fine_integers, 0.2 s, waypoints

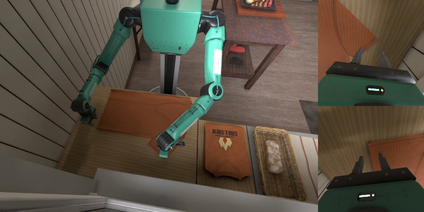R 608 -440 915, -1 1 -100, -100 0 1, 45. L 736 60 915, 0 -1 -100, 100 0 0, 48. Base. Camera 980 77 1871, -50 -9 -86, -16 99 -1
60780,-43971,91532,-22237,22165,143,4546,73636,6049,91500,22137,22211,-30,4752,0,0,0

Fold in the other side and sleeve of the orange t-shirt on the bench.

60848,-43956,89504,-22239,22164,140,4546,73620,6054,89440,22135,22207,-27,4752,0,0,0
